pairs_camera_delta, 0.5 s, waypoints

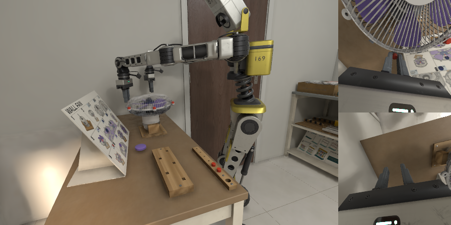R -129 -162 1214, 7 96 28, 29 25 -93, 32. L -244 -72 962, 6 96 27, -23 28 -93, 14. Base. Camera 371, -6 -96 -28

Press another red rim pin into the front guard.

R: position x=+0 y=+1 z=+0 | L: position x=-1 y=+11 z=+2 rotation rx=+0.6 ry=-0.2 rz=+0.0 grip=-14 | base forward=+0 left=+0 turn_left=+0.0
